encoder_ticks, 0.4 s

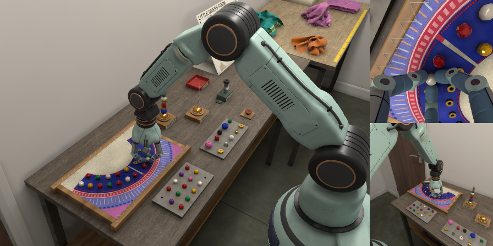R joints 19 39 97 4 37 -5, 478 -168 846, -1 0 -100, 96 -28 -1, 12, tips 0 -15 145, 12 7 145, -12 7 145. Torso joints 278. Base. Camera 244 612 1646, 11 -77 -62, -98 -18 5
2259,2495,3153,2094,2469,1986,12,0,-15,145,12,7,145,-12,7,145,278,0,0,2048

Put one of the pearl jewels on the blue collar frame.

2258,2497,3153,2094,2467,1986,9,0,-13,145,12,6,145,-11,7,145,278,0,0,2048
